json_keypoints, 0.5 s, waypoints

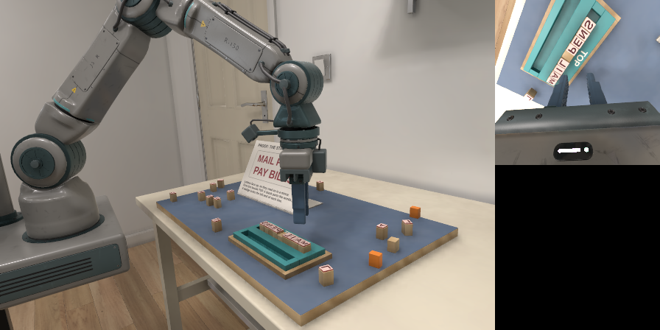R 441 -374 83, 0 1 -100, 72 69 0, 29. Base. Camera 109 -812 299, 46 86 -22, 87 -48 -7
{"arm": {"points": [441.3, -375.0, 202.8, 423.7, -391.0, 82.7, 458.9, -357.2, 82.9]}, "base": [0.0, 0.0, 0.000]}

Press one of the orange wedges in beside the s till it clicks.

{"arm": {"points": [480.0, -460.3, 201.1, 481.1, -484.2, 81.0, 480.8, -435.5, 81.2]}, "base": [0.1, 0.0, 0.000]}
